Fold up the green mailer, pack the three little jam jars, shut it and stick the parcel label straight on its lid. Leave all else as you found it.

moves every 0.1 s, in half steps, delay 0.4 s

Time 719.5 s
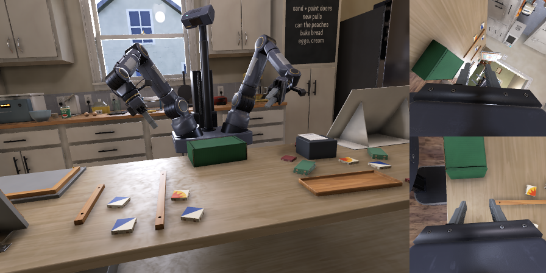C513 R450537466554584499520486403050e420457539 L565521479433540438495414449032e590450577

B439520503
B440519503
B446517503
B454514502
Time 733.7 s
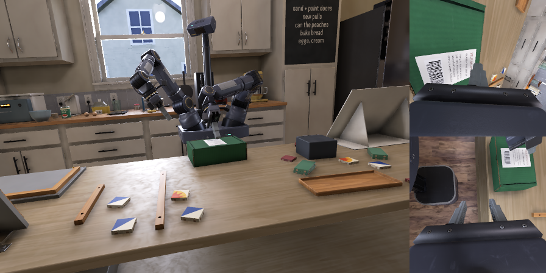C513 R457537516554584500521486403050e426457589 L512555473515574435517433427000e567497556

L499490507e504502500
L499476514
L495476528
L492488543
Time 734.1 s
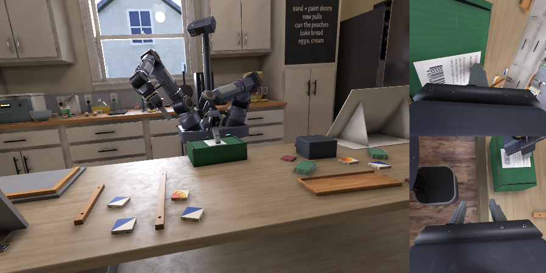C513 R457537517554584500521486403050e426456589 L512559473515574434516432428000e567499555

L490502544
L493512533
L497520520
L500522509
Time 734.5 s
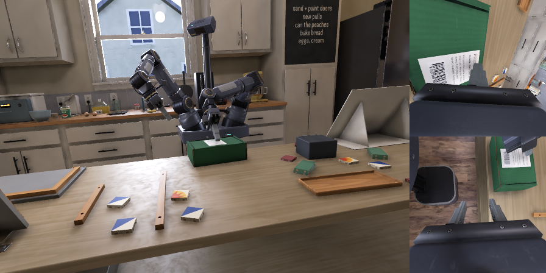C513 R457537516554584500521486403050e426456589 L512557475515574434516433428000e568497556

L502516504
L502506504
L501490506
L499476514
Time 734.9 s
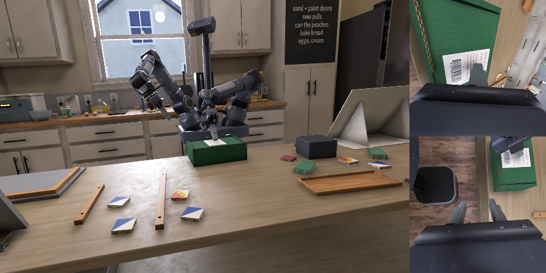C513 R457537516554584500521486403050e426456589 L510558482515574434517433428000e569496556

L496476530
L492488543
L492504543
L493510533
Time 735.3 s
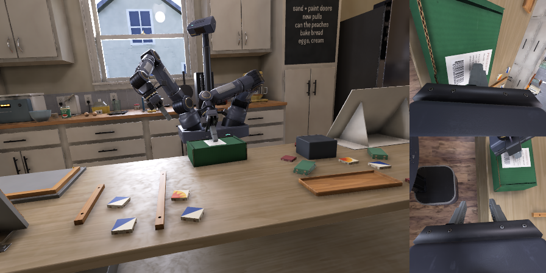C513 R457537516554584500521486403050e426456588 L510559483515574434516432428000e569496556

L497520520
L499524510
L502518504
hold
